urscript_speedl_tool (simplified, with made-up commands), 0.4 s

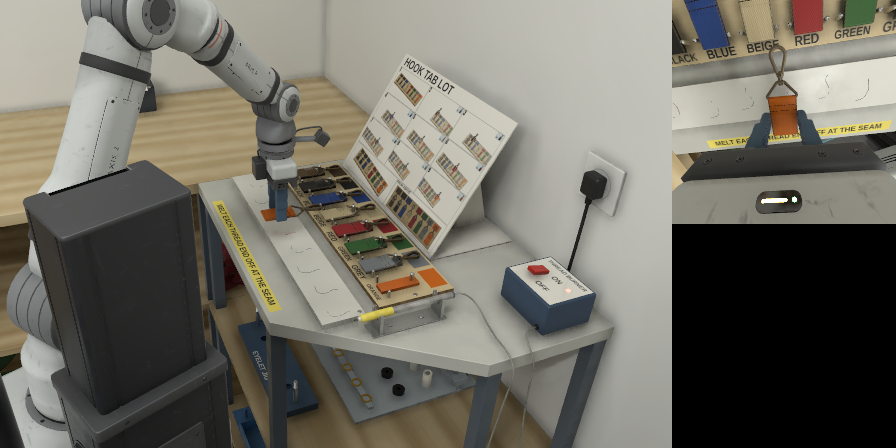R -94 665 1111, 0 100 0, 35 0 -94, 38. Base. Camera 1533, 2 53 85, 100 -3 0

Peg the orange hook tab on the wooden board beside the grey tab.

speedl(in_tool([0.115, 0.189, -0.002, 0.01, -0.01, -0.03]), a=5)
rq_move(188)
set_base([0.000, 0.000, 0.000])
